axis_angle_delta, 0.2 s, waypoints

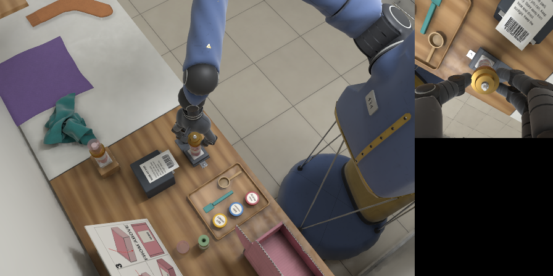R 674 -147 136, 0 0 -100, 79 -62 0, 40, tips 0 -31 176, 15 30 177, -15 32 178. Base. Camera 753 412 1301, -9 -43 -90, -97 22 -1

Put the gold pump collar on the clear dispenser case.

position: 0.0 -0.1 -1.5; rotation: 0.93 -0.35 -0.10 0.2; gripper: 2.5; thumb: 0.0 1.6 -0.4; index: 0.0 -1.1 -0.3; middle: 0.0 -1.2 -0.3
base: 0.0 0.0 0.0
